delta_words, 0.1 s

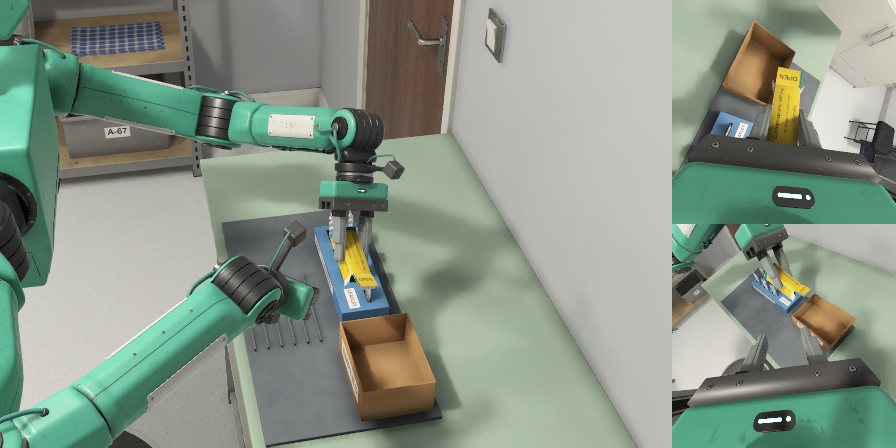R -45 926 1030, 28 63 73, 90 8 -42, 50. L 43 1002 1207, -3 81 -59, -84 -33 -42, 36. Base. Camera 1214, 1 61 79, 100 -2 0

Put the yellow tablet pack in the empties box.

R left 17 up 2 near 33 tipaway 6 ccw 7 tipright 6 L right 35 down 40 near 47 tipaway 7 cw 2 tipright 11 close 5 B500500500
